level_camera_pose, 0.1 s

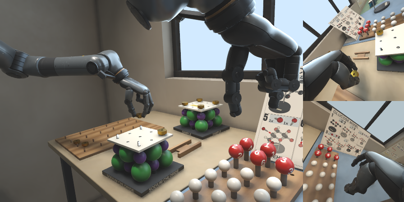R 162 86 332, 0 100 0, 97 0 22, 40, tips 17 8 124, 27 84 125, 6 44 75, -13 40 67. L -58 200 762, 0 100 -1, -99 0 11, 19, tips 16 -27 123, 25 -62 125, 6 -63 124, -14 -42 56. Base. Camera 329, -2 20 98, 100 8 0
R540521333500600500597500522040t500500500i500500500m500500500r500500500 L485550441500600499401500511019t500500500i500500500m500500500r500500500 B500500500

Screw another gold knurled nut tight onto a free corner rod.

R541521333500600500597500522039 L486547428500600499401500512004t501491498i500506498m500504499
